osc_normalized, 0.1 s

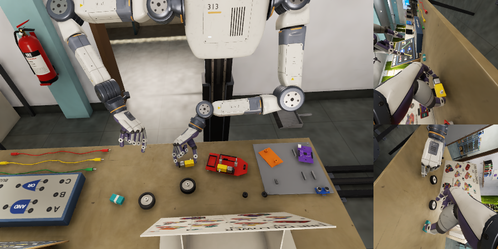R 378 -360 127, 44 -20 -88, 30 95 -6, 49, tips 15 3 124, 15 90 126, 6 44 74, -10 40 66, -21 39 60. L 375 -168 19, 67 10 -74, -15 99 -1, 39, tips 15 -9 124, 16 -82 126, 6 -45 63, -10 -41 57, -22 -41 51. Base. Camera 932 -108 771, -72 -5 -70, -1 100 -7

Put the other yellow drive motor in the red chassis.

[0.000, 0.000, 0.000, 0.000, 0.000, 0.000, -0.02, 0.000, 0.000, 0.000, 0.000, 0.000, 0.000, 0.000, 0.000, 0.000, 0.000, 0.000, 0.000, 0.000, 0.000, 0.000, -0.007, -0.001, 0.023, -0.027, 0.170, 0.044, 0.50, -0.005, 0.009, -0.001, 0.000, 0.000, 0.000, 0.000, 0.000, 0.000, -0.006, -0.004, -0.005, 0.000, 0.000, 0.000, 0.000, 0.000, 0.000]
